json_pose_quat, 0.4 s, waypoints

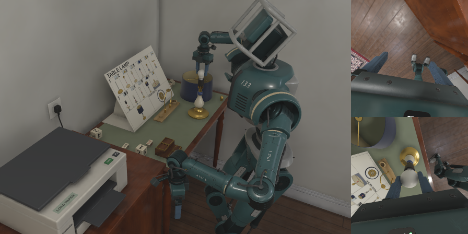R 151 -577 1002, -1 -1 -100, -74 67 0, 43. L 418 302 879, 0 1 -100, 0 -100 -1, 110. Base. Camera 586 1262 1885, -13 -83 -54, -99 13 4
{"right": {"position": [0.151, -0.577, 1.002], "rotation": [0.005, 0.406, -0.914, 0.001], "gripper": 0.043}, "left": {"position": [0.418, 0.302, 0.879], "rotation": [0.003, -1.000, 0.000, 0.001], "gripper": 0.110}, "base": [0.000, 0.000, 0.000]}

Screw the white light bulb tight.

{"right": {"position": [0.154, -0.577, 1.002], "rotation": [0.000, 0.143, -0.990, 0.002], "gripper": 0.040}, "left": {"position": [0.418, 0.301, 0.880]}}
